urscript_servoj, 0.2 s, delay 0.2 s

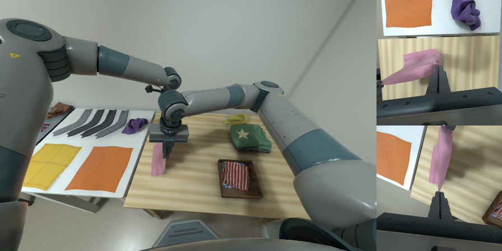R joints 82 16 -83 125 83 -87 106, 418 54 187, -1 20 -98, 3 -98 -20, 2. L joints 108 11 -120 92 -75 76 161, 606 61 174, 0 21 -98, 100 -4 -1, 2. Torso joints 734. Base. Camera 136 -9 659, 68 -8 -73, -11 -99 0
servoj([1.4341, 0.2759, -1.4506, 2.1772, 1.4504, -1.5191, 1.8515]) # right
rq_move(251) # right
servoj([1.8866, 0.1881, -2.0917, 1.6136, -1.3116, 1.3222, 2.8171]) # left
rq_move(252) # left
set_torso([0.734])
set_base([0.000, 0.000, 0.0000])

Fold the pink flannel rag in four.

servoj([1.3613, 0.4062, -1.4970, 2.2416, 1.3690, -1.4840, 1.7839]) # right
rq_move(249) # right
servoj([1.8171, 0.0741, -2.1060, 1.5134, -1.3217, 1.2872, 2.8452]) # left
rq_move(249) # left
set_torso([0.736])
set_base([0.000, 0.000, -0.0004])
